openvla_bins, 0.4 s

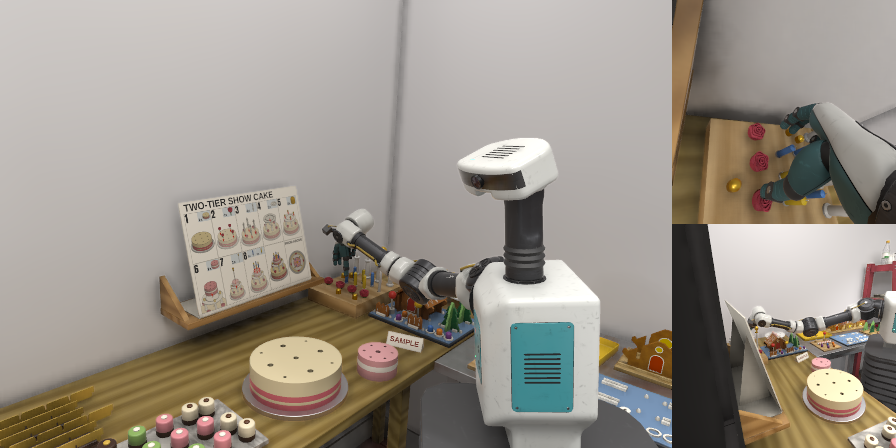R 20 148 1731, -5 95 31, -29 -31 90, 81, tips 15 -1 124, 24 93 126, 6 95 125, -10 40 66, -21 39 60. Base. Camera 691, 4 -97 -25

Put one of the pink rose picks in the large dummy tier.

127 150 134 128 128 128 156 128 133 128 128 125 128 128 124 128 128 128 128 128 128 128 128 128 128
